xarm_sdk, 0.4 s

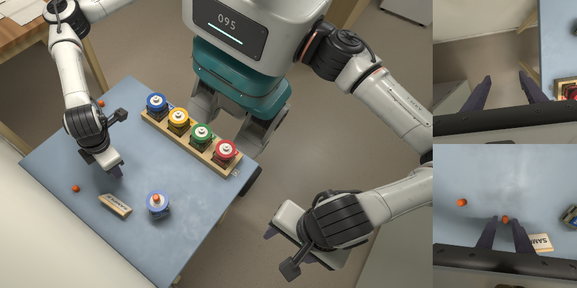R 506 -98 36, 0 0 -100, 18 98 0, 35. L 420 385 179, 0 0 -100, 0 -100 0, 68. Base. Camera 608 272 800, -42 -22 -88, -60 79 9
right.set_servo_cartesian([506.4, -98.0, 36.0, -179.9, 0.1, 169.6])
right.set_gripper_position(235)
left.set_servo_cartesian([420.2, 385.4, 178.8, 179.8, 0.0, 0.0])
left.set_gripper_position(454)
base.move(0.0, 0.0, 0.0)

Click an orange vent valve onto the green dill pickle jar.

right.set_servo_cartesian([505.5, -97.1, 16.1, -179.9, 0.1, 169.6])
left.set_servo_cartesian([420.4, 385.3, 178.8, 179.8, 0.0, 0.0])
